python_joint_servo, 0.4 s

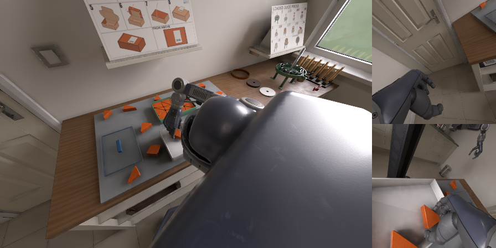R joints 97 70 -89 93 106 -97 -97, 301 -387 46, 0 -2 -100, -9 100 -2, 35, tips 15 12 124, 15 81 125, 7 43 74, -10 40 63, -21 39 58. L joints 100 72 -69 116 81 -79 1, 382 379 171, 0 0 -100, -98 17 0, 28, tips 15 -17 124, 15 -76 125, 6 -43 74, -10 -40 66, -21 -39 59. Torso joints 571. Base. Head -61 50. Camera 69 -68 578, 31 -56 -77, -88 -48 0
right.servo_j([1.700, 1.223, -1.552, 1.622, 1.844, -1.701, -1.697])
right.gripper.move(0.035)
right.move_thumb(0.015, 0.012, 0.124)
right.move_index(0.015, 0.081, 0.125)
right.move_middle(0.007, 0.043, 0.074)
right.move_ring(-0.010, 0.040, 0.063)
right.move_little(-0.021, 0.039, 0.058)
left.servo_j([1.743, 1.258, -1.200, 2.033, 1.419, -1.384, 0.022])
left.gripper.move(0.028)
left.move_thumb(0.015, -0.017, 0.124)
left.move_index(0.015, -0.076, 0.125)
left.move_middle(0.006, -0.043, 0.074)
left.move_ring(-0.010, -0.040, 0.066)
left.move_little(-0.021, -0.039, 0.059)
torso.move(0.571)
base.move(0.000, 0.000, 0.000)
head.move(-1.072, 0.872)

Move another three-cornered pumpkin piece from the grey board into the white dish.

right.servo_j([1.696, 1.294, -1.578, 1.831, 1.673, -1.617, -1.515])
right.move_middle(0.007, 0.043, 0.073)
right.move_ring(-0.010, 0.040, 0.066)
right.move_little(-0.021, 0.039, 0.060)
left.servo_j([1.743, 1.258, -1.201, 2.033, 1.418, -1.383, 0.022])
left.move_middle(0.006, -0.044, 0.074)
